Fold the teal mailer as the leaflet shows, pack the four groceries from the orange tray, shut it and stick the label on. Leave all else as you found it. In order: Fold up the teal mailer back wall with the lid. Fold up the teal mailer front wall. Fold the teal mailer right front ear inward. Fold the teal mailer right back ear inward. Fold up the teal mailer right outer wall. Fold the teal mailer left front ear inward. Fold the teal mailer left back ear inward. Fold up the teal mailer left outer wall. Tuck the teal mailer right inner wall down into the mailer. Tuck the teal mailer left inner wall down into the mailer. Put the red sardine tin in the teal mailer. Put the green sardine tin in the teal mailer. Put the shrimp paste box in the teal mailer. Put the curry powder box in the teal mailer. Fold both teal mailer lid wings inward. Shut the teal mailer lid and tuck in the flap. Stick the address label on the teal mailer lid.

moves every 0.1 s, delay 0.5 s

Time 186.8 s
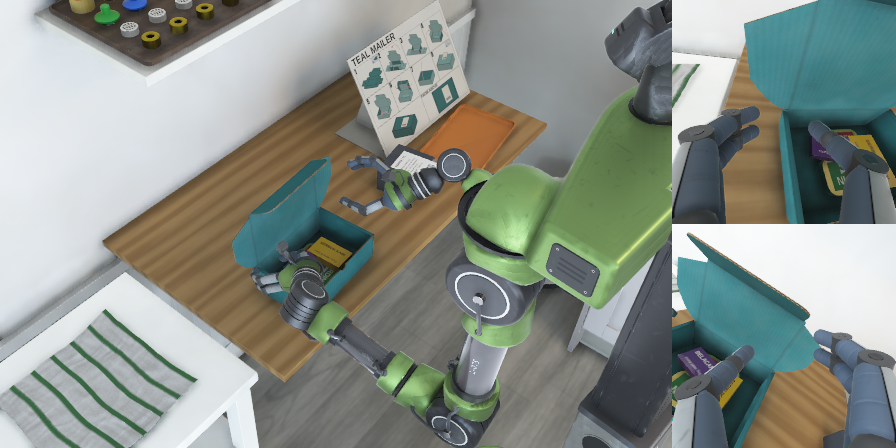C545 R507776559410519538524450583065t500458646i512540647m488541647e627782501 L463798515442550565572493569054t500536645i512465646m488465647e553783419

R473527534488498504500 L494484492511508508500
R478519522
R490508508 L499496498503502502500
hold
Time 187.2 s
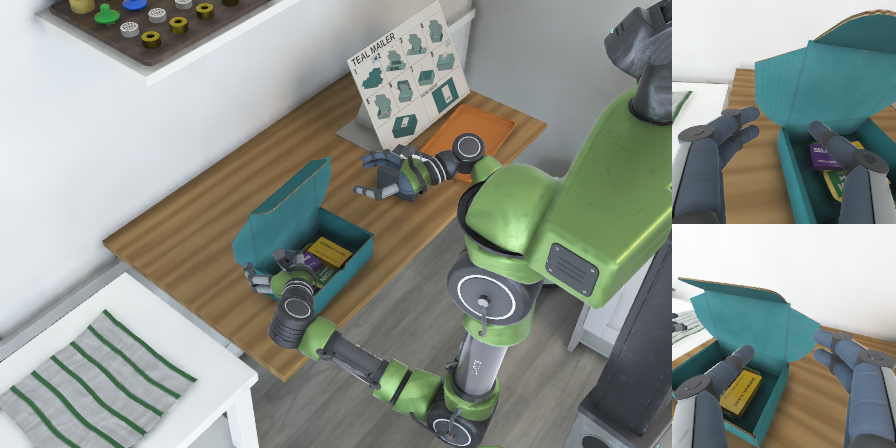C545 R515778568405520524523493597065t500458646i512540647m488541647e626782505 L461791513446533577580491559054t500536645i512465646m488465647e553783419

hold
hold
hold
hold
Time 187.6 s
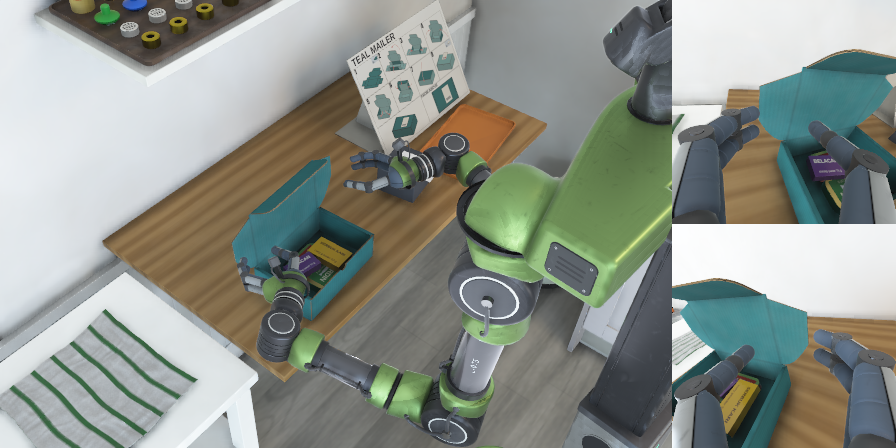C545 R508786578404519518520509598065t500458646i512540647m488541647e618779516 L459787511451520585585492551054t500536645i512465646m488465647e551783420

R499500500 L500500500
R499500499 L500500500
R499500499
hold
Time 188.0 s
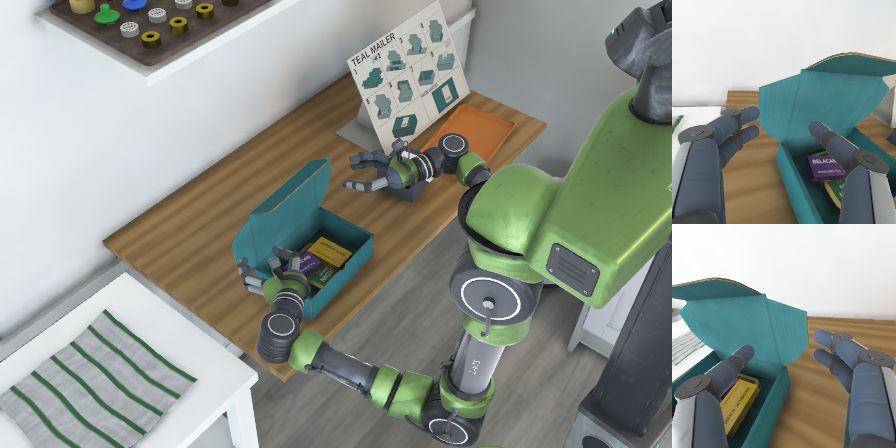C545 R508786578404519519521509597065t500458646i512540647m488541647e618779516 L459786510451519585586491551054t500536645i512465646m488465647e551783420

hold
hold
R486501509t500505500i500495500m500495500 L486501511
R471502517500501500500 L472502521
